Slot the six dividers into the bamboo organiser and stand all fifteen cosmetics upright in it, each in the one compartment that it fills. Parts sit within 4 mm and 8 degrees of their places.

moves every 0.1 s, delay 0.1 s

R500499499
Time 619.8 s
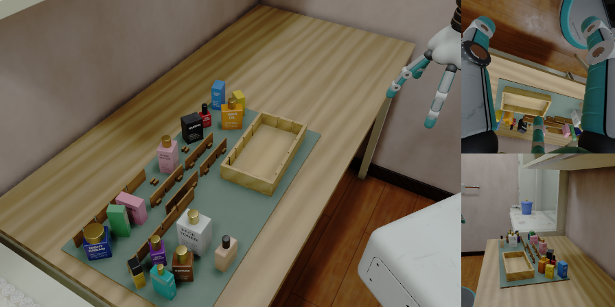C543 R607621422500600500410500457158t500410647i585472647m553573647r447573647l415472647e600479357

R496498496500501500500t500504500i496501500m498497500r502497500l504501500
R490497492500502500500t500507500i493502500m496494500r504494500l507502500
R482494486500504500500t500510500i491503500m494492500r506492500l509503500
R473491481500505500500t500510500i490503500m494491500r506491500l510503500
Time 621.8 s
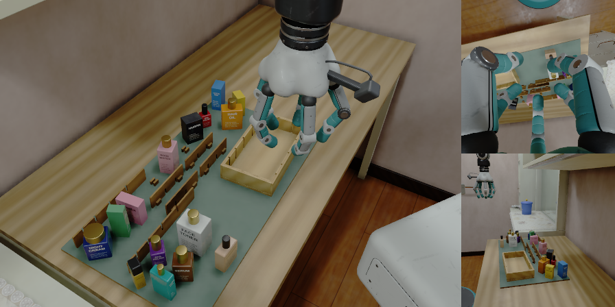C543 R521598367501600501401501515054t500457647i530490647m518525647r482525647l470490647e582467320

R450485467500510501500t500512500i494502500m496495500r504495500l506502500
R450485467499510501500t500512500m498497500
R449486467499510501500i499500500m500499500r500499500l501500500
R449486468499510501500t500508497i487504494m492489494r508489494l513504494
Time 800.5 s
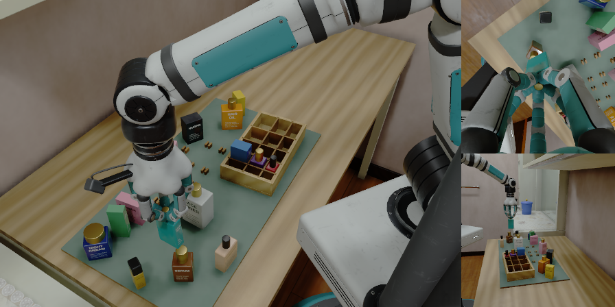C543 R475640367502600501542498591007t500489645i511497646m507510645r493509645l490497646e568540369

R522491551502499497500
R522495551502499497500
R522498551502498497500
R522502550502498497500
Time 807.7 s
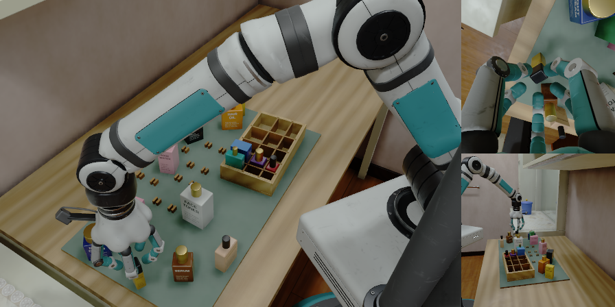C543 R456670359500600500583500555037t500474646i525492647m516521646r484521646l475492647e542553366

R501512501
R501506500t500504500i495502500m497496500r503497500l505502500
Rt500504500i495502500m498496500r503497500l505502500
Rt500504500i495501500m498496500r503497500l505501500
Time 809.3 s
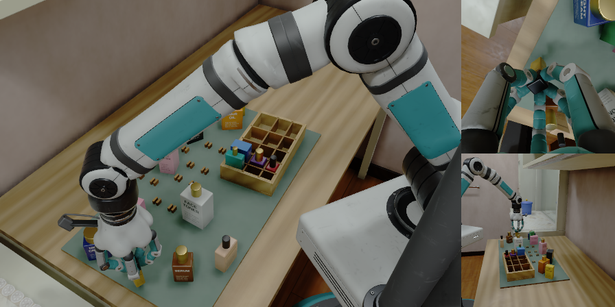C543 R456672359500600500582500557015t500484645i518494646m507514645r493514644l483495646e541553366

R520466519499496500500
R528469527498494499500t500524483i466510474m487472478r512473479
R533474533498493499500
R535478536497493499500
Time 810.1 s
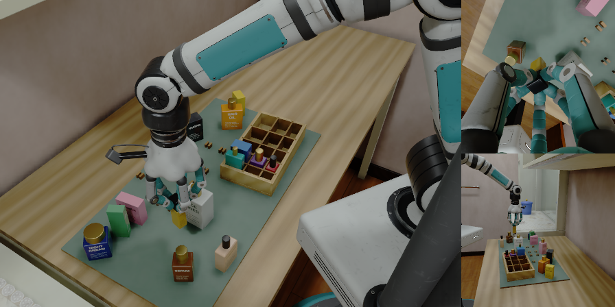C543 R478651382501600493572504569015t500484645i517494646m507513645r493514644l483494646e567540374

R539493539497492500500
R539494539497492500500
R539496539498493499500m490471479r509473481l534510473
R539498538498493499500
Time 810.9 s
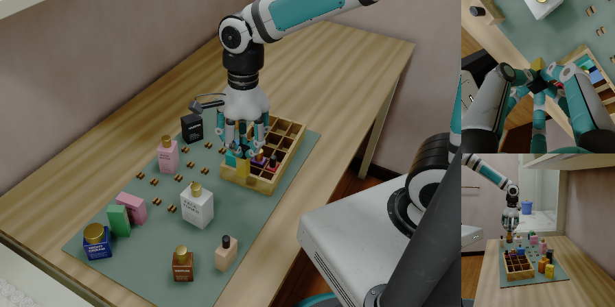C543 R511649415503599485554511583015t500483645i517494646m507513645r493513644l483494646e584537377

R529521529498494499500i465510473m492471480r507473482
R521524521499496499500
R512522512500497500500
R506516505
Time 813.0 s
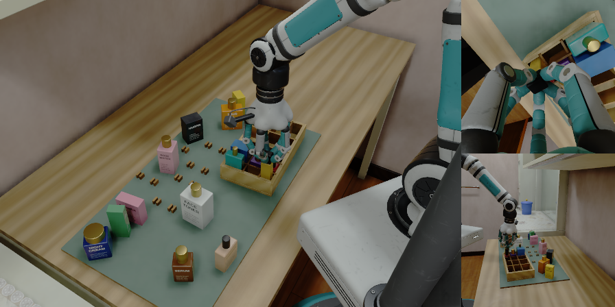C543 R525668428503599488545510589015t500483645i517494646m508513645r492513645l483494646e579538384

R503513495506500502500
R502510498504500501500t500520487i472509481m495477487r504479488l528509481
Rt500507496i489503495m498492497r501493497l510503495
R501501500t500499500i500500501m501500500r499500500l500500501
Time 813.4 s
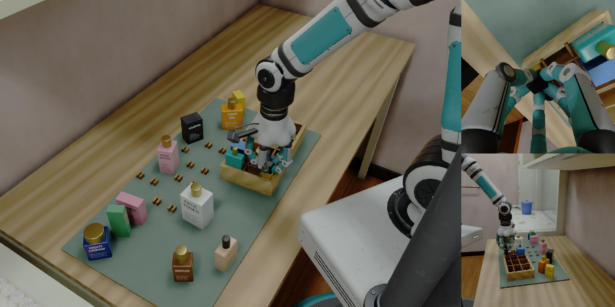C543 R525673426500600497544503590015t500483645i517494646m508513645r492513645l483494646e580538382

Ri501500500m501500500r499500500l499500500
Rm501500499r499500499
Rt500500499i500500499m501500500r499500500l500500499
Rt500498500i502499499m502502500r498502500l498499499
Rt500497499m503502500r497502500
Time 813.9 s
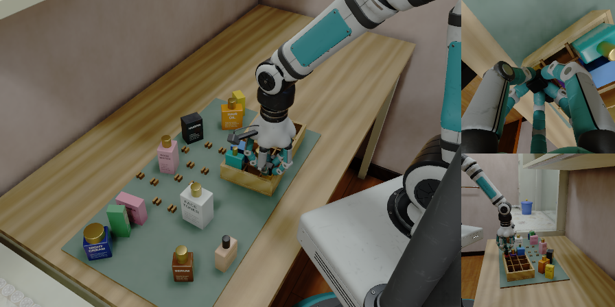C543 R525674426500600498544502590019t500481646i520493647m508515646r492515645l480494647e580538382

Ri502499499m503502499r497502500l498499499
Rt500499500i501500500m502502500r498502500l499500500
hold
hold
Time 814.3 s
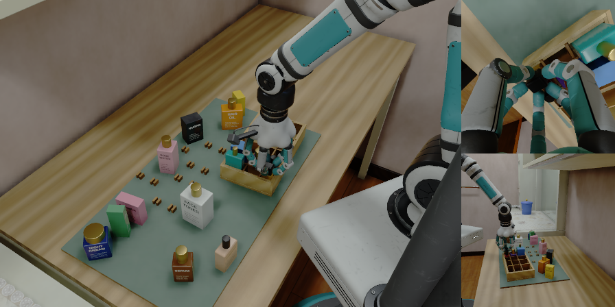C543 R525674426500600498544502590026t500478645i522493646m511517645r489517645l478493646e580538382

R500492499t500496501i504499501m504505501r496504501l496499501
R498483498t500493500i506498500m506507501r495506501l493498500
R489477495500498501500t500493500i506498500r495506501
R478476490500497500500t500495500
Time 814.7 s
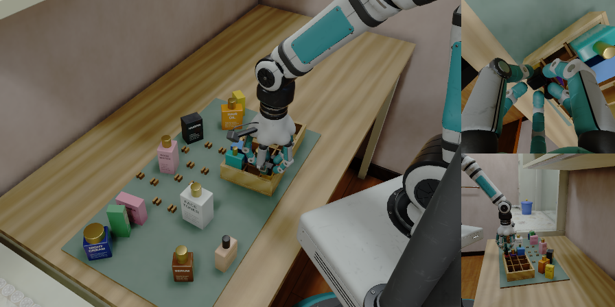C543 R525671426500600498544502590034t500475646i524492646m514520646r486520646l476492646e582537380

R464477484500495500500
R454480480500493500500m501501500r499501500
R449484478500492500500
R447487477500493500500
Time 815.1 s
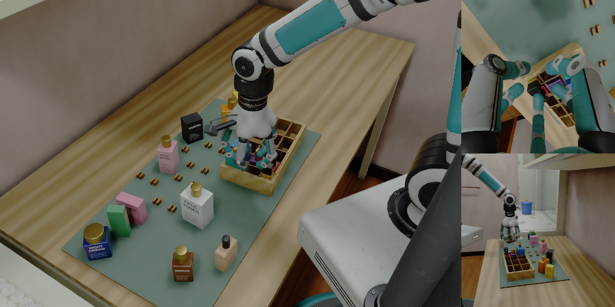C543 R510661419500600498538501593043t500470646i528491646m517524646r483524646l471491646e580537379

R447491477500493501500
R447493477500492501500
R446495476500492501500
R446497476500492501500
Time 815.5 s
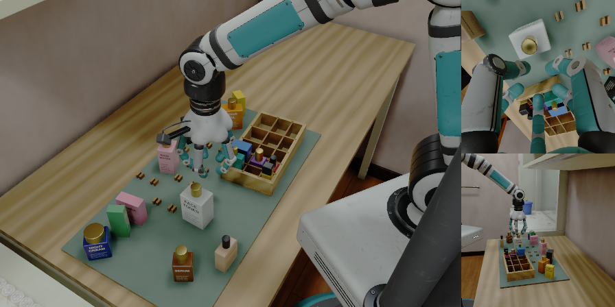C543 R490657411500600499529501596044t500470646i528491646m517525646r483524646l471491646e568540380

R446499476500492501500
R446501477500492501500
R447505477500492501500
R449509477500493501500
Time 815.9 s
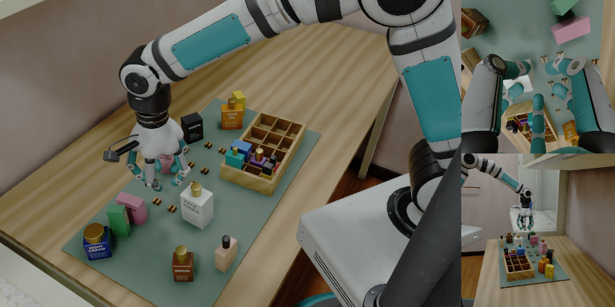C543 R463657399501600500515500599044t500470646i528491646m517525646r483524646l471491646e552547380

R456513480500494501500
R466516485500495501500
R479516491500496501500
R491513496
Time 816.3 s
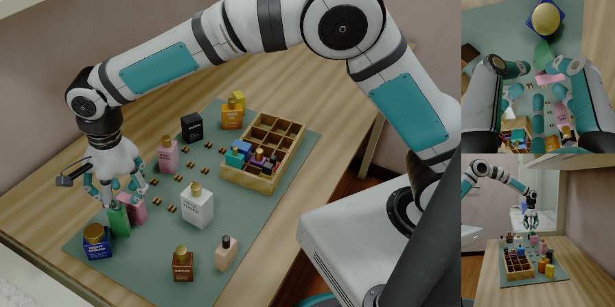C543 R444662391501600500506500600044t500470646i528491646m517525646r483524646l471491646e536558378

R498507498
hold
hold
hold
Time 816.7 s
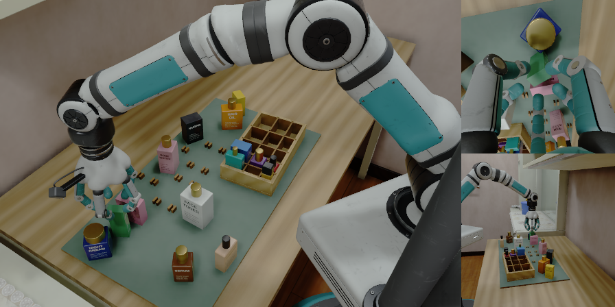C543 R441666390500600500504500600044t500470646i528491646m517525646r483524646l471491646e533560378

R501505501
R501510502500501500500t500501500i499500500m500499500r500499500l501500500
R501512501t500504500i496501500m498496500r502496500l504501500
R501510500
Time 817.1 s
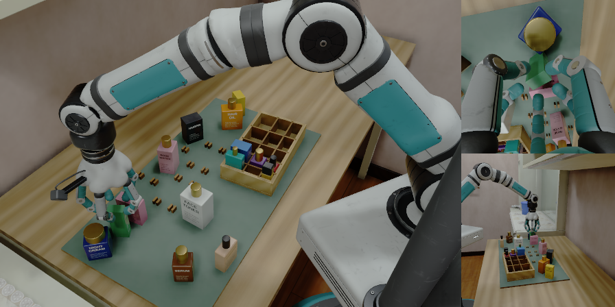C543 R441669390500600500505500600043t500470646i528491646m517524646r483524646l472491646e532561378

R501506500t500504500i496502500r502497500
Rt500504500i496502500m497496500r503497500l504501500
Rt500504500i496502500r503497500l504501500
Rt500504500i501500500m497497500r503497500l499500500
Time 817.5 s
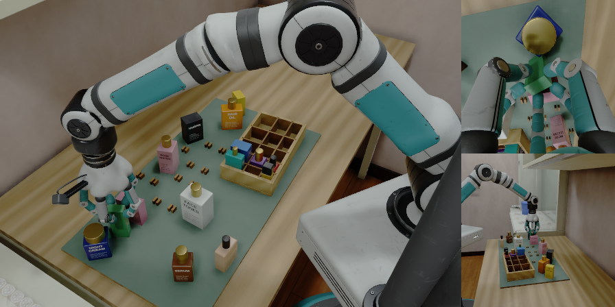C543 R441672391500600500505500600033t500475646i524492647m515520646r486520646l475492647e531562379

Rt500504500i501499500m497496500r503496500
Rt500504500m497496500r502496500
Rt500504500m497496500r502496500
Rt500504500m497496500r503496500
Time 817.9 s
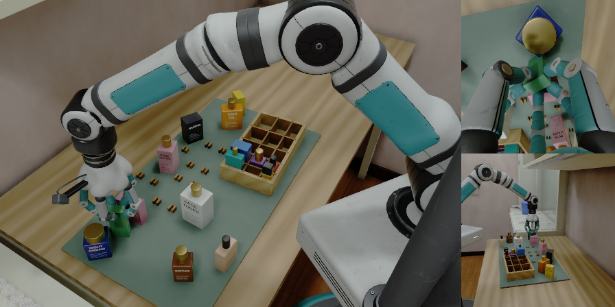C543 R441672391500600500505500600024t500480646i525492647m512516647r488516647l474492646e531562379

Rt500499500m497496500r503496500
Rt500505497i492503496m496494496r504494496l507502497
Rt500515491i479507489m488483487r511483487l520506490
Rt500525484i468510479m483475477r517475477l531510480
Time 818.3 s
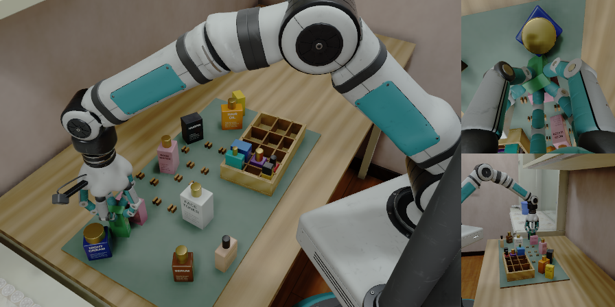C543 R441672391500600500505500600018t500480646i523492646m509513646r491513646l475492646e531562379

R502498499t500526483i468510478m483474477r517475477l532510479
R502491499m486475478r515475478
R501482500i469508478l531508479
R501470500m487474479
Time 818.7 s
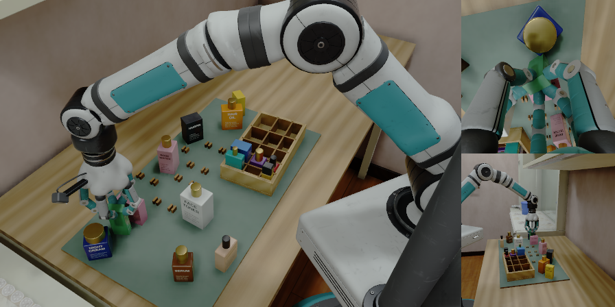C543 R441671390500600500505500600014t500483646i522494645m506512644r493512644l477494645e532562378

R502462500
R509458504500501500500
R518460509500503499500i468507479m488474479r513474479
R529464515500505498500
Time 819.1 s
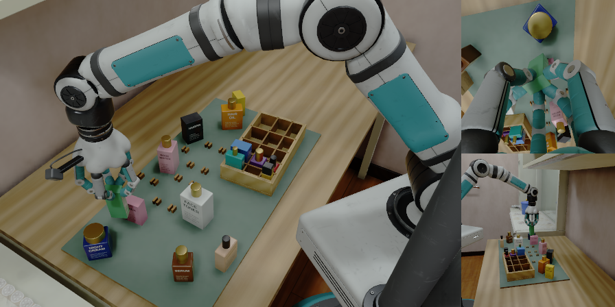C543 R443654392500600500506500600014t500482646i522494645m506512644r493512644l477493645e537557378

R538470519501506498500
R544475522501507498500
R546480523501507497500
R547485525502507497500t500525483i468507478m489474480r512474480l532507479
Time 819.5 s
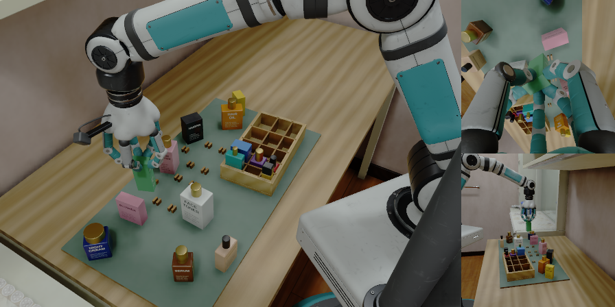C543 R460642400502600501516499599014t500482646i522494645m506512644r493512644l477493645e551548379

R548488525502508497500
R549491525501508497500
R549494525501508497500m490474480r511475480l532508478
R549497526502507497500
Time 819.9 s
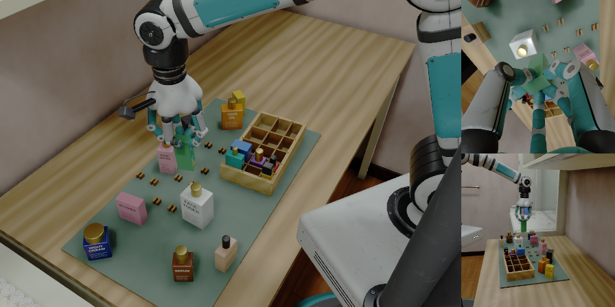C543 R477638409506600502525497597014t500482646i522494645m506512644r493512644l477493645e565541379

R549500526502507497500
R548504525502508497500m491474481r510475480
R547509524502508497500
R544517523502507498500
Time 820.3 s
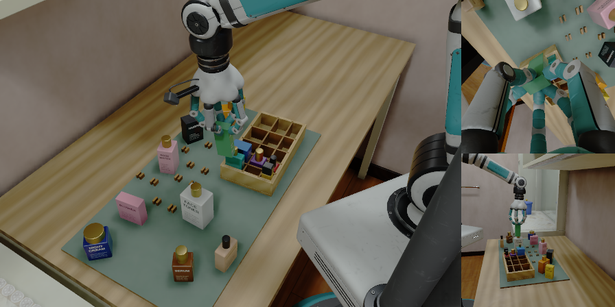C543 R500639422510599503537493593014t500482646i522494645m506512644r493512644l477493645e577538378

R538524519502506498500i467507477m492474481r509475481
R525530512
R512532506501501499500
R504526502m493474482r508475482l533508478
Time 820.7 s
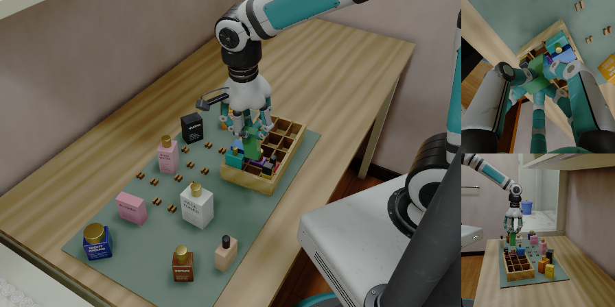C543 R514650429512599504543491590014t500482646i522494645m506512644r493512644l477493645e581537378

R502518500
R502508500
hold
R501499500m494474482r507475482l533507477
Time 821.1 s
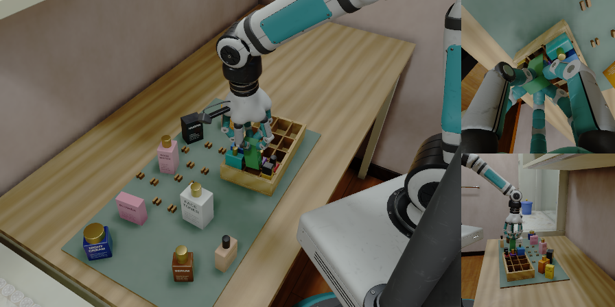C543 R514657429513599505543490590014t500482646i522493645m507512644r493512644l477493645e577538381

hold
R501500499
R502503500499500501500t500526482m495474483r506475483l533508477
R503507501497500501500
R503507501
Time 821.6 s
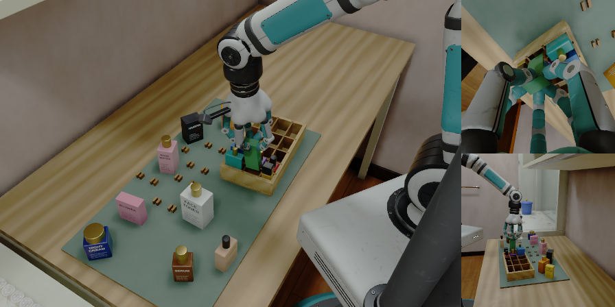C543 R514658429512599504543491590014t500482646i522493645m507512644r493512644l477493645e577538381

R501504500
R498502498i466506476m496474483
R495502497
R496503498m497474484r505475483l534507476
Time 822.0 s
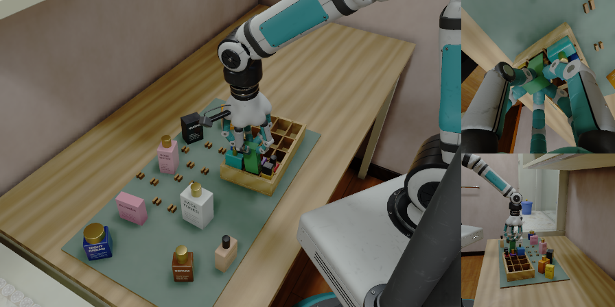C543 R514660429512599502543493590014t500482646i522493645m507512644r493512644l477493645e576539382

R501504500499500502500
R506507502497500505500
R510511504496500507500r504475484
R511514505496500508500
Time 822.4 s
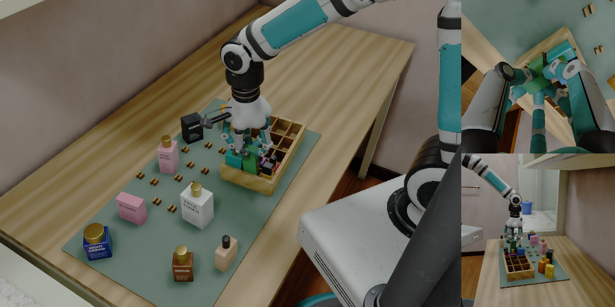C543 R514663429508600500544497590014t500482646i522493645m507512644r493512644l477493645e575539383

R509515504496500508500m498475485
R506513502497500506500
R503510501498500503500t500521487i474506484m495481489r506482489l527506484
R502505500t500507496i490502496m499493497r501493497l510502496
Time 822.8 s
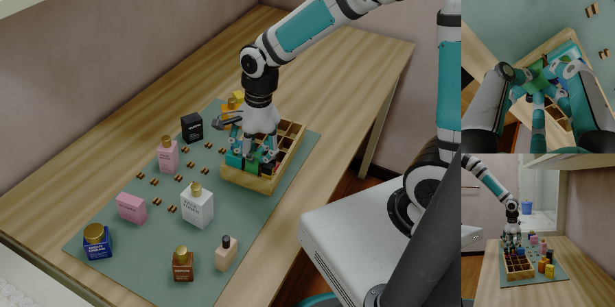C543 R517669431498600495543506590014t500482646i522493645m507512644r493512644l477493645e576539385

Rt500499500i500500501m501500500r499500500l500500501
Ri500499500l499500500
R501500499t500500499i500500499m501500499r499500499
Rt500500499m501500499r499500499l499500499
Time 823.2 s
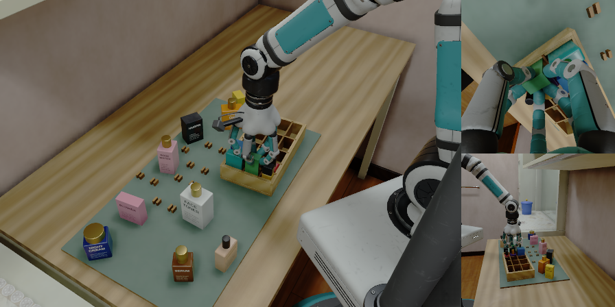C543 R517670431498600494544506590018t500479646i524492646m508513645r492513645l475493646e576539386

Rt500498499i502499499m502502499r498502499l497499499
Rt500492500i506498500m507508501r493508501l492497501
Rt500491500i508497500m509511501r490511501l490496501
Rt500494501i509497501m507508502r492508502l489495503
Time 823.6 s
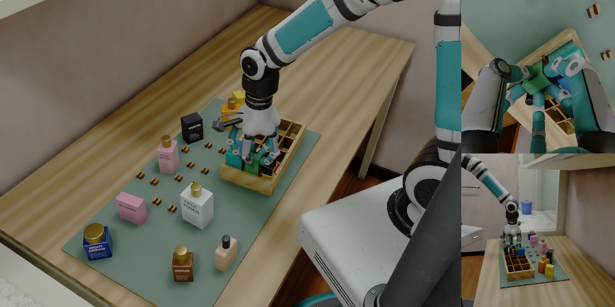C543 R517670431498600494543506590028t500475646i526491645m511517645r489517645l474492644e575539386

Ri508497502r496504502l489495503
Ri506498501l489495503
Ri504499501l488496504
Rl488496504
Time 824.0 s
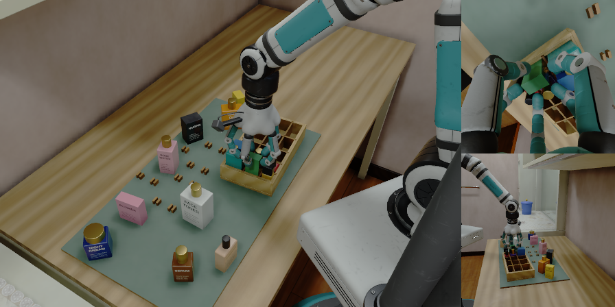C543 R516670431498600494543506590041t500471647i534488646m516523646r483523647l470490644e576539386

Ri501500501l487496504
R502500499t500496500i504499501m503503501r498504500l483495504
R502494499m503504500l481495504
R500487497i503500500l482495503
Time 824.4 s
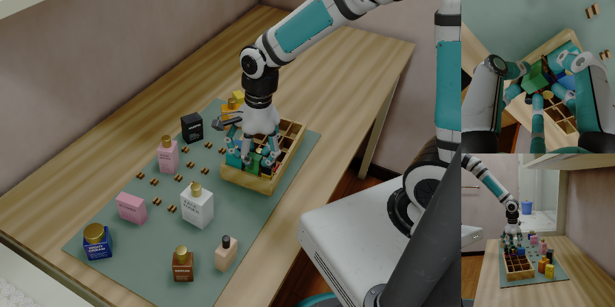C543 R516670431498600494543506590044t500469647i537488647m517524647r482524647l464488646e576539386

R491480493i499501500l495499501
R481478488i498501499l508503499
R469480481501500500500i497501499l512504498
R460484475i497501499l511504498
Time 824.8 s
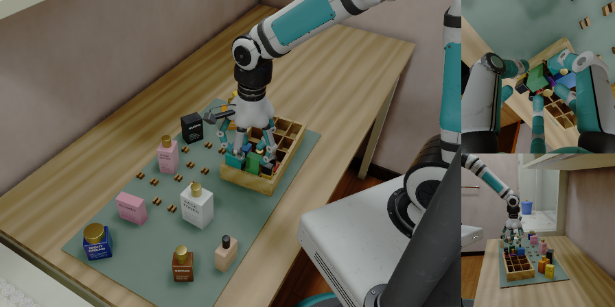C543 R511662427498600495544506590050t500467647i537488647m519527646r481527647l456486648e578538382

R454488471501500500500i497501500l508502499
R452491470i497501500
R451494470500499500500i497501500l504501500
R451497470500499500500l503501500
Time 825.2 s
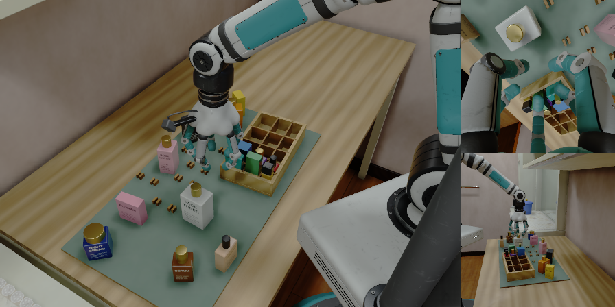C543 R491657415499600496543504590050t500467647i534489647m519527646r481527647l466489647e571540381

R451499470501499501500
R452500469i499500500
R452501469
R451503470501500500500
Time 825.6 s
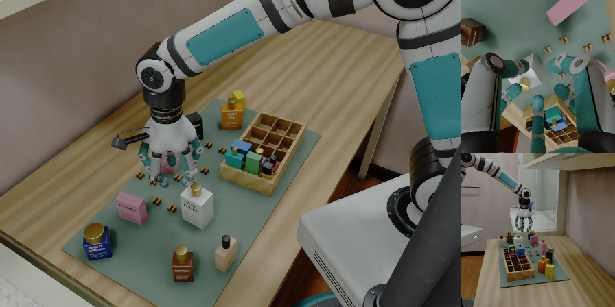C543 R469657402499600498542502591050t500467647i532490646m519527646r481527647l468489647e558544381

R451505470
R452507470
R453510470500499501500
R456513472501499501500
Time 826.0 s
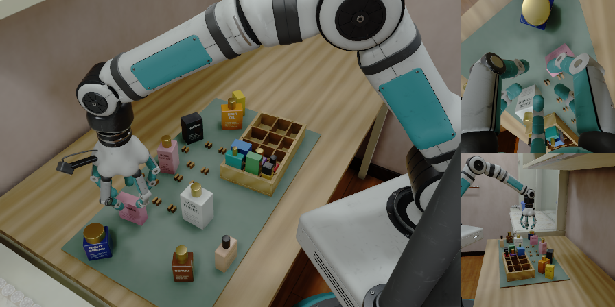C543 R448660389500600499542501591050t500467647i532490646m519527646r481527647l468489647e542553378

R462517476
R471518481
R483516489
R492513495
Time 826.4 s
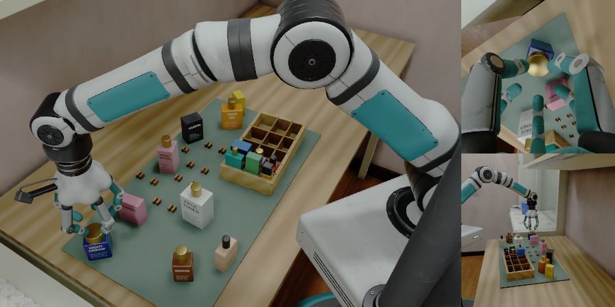C543 R434667380500600500541500591050t500467647i532490646m519527646r481527647l468489647e528565374

R498507498
R501502499500499500500
R502499500
hold
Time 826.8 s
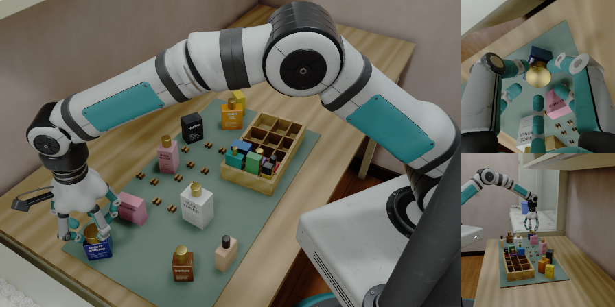C543 R431670379500600500541500591050t500467647i532490646m519527646r481527647l468489647e526568374

R501500500
R501506500
R501512500t500502500i499500500m500499500r501498500l502501500
R502513500t500505500i496501500m498497500r503495500l505502500
R502511500l505502500
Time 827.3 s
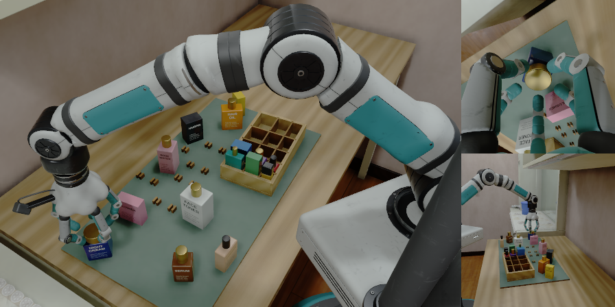C543 R431673379500600500541500591050t500467647i532490646m519527646r481527647l468490647e525569374

R501506500t500505500i496501500m498497500r503495500l505502500
Rt500505500i496502500m498497500r504495500l505502500
Rt500505500i496502500m498497500r501499500l505502500
Rt500500499i496502500m498497500l501500499
